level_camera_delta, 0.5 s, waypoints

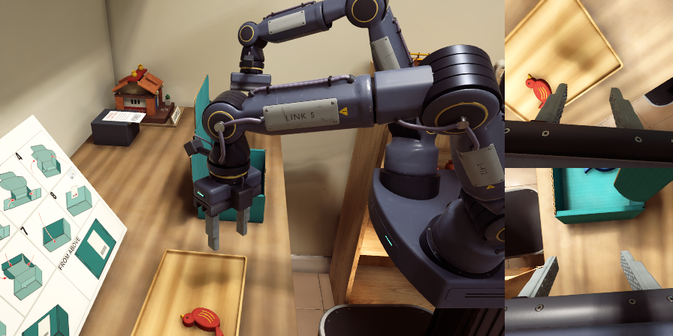R 12 428 1058, -1 93 -38, -100 0 3, 80. L -20 453 563, 2 100 -3, 73 1 68, 54. Base. Camera 1393, 3 49 87, 100 -5 0

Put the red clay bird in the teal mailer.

R500500500 L468550395503463502497 B500500501
